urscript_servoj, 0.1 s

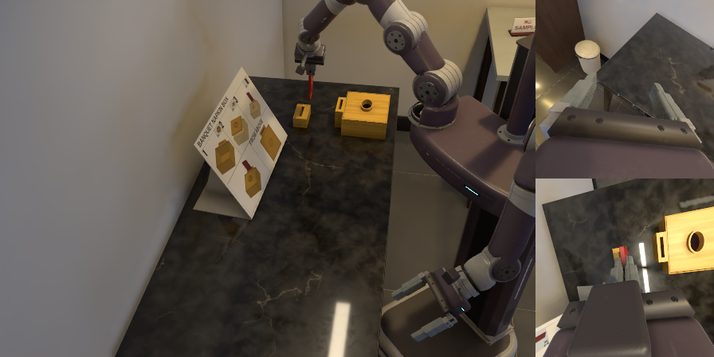R joints 68 44 -8 105 134 -32 -79, 158 -668 215, -27 -36 -89, -75 66 -3, 7. L joints 24 -5 83 83 127 43 22, 484 241 173, 80 -25 -55, -26 -96 6, 94. Torso joints 801. Base. Camera 1051 730 1226, -33 -66 -67, -87 49 -5
servoj([1.1955, 0.7657, -0.1330, 1.8383, 2.3422, -0.5620, -1.3771]) # right
rq_move(236) # right
servoj([0.4141, -0.0932, 1.4550, 1.4492, 2.2220, 0.7559, 0.3852]) # left
rq_move(0) # left
set_torso([0.801])
set_base([0.000, 0.000, 0.0000])

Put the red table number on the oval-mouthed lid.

servoj([1.2595, 0.6397, -0.0655, 2.0189, 2.0887, -0.4518, -1.1493]) # right
rq_move(254) # right
servoj([0.4129, -0.0940, 1.4549, 1.4498, 2.2226, 0.7553, 0.3853]) # left
set_base([0.000, 0.000, 0.0002])
